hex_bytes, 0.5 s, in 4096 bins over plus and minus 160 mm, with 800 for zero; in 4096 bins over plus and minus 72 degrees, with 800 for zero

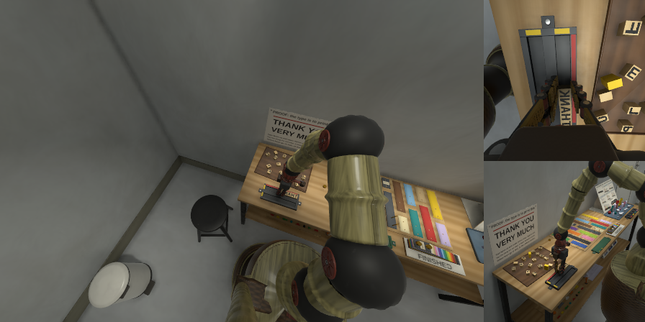R 237 916 380, 0 100 0, 34 0 94, 25. Base. Camera 956, 0 84 54, 100 0 0

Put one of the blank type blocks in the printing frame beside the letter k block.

7F480A7358018017F9B20800800800
